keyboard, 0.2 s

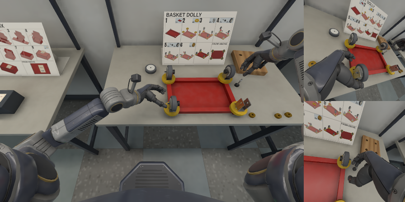R 464 451 469, -27 96 -9, 35 19 92, 40, tips 15 20 124, 24 74 125, 6 74 125, -10 40 66, -21 39 59. L 52 477 323, 87 48 -12, 1 -26 -97, 84, tips 15 3 124, 24 -96 125, 6 -96 126, -10 -40 66, -21 -39 60. Base. Head 0 57. Camera 599, 0 84 54, 100 0 0

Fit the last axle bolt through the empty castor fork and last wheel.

R> d23 f23 w12 i2 q3 l7
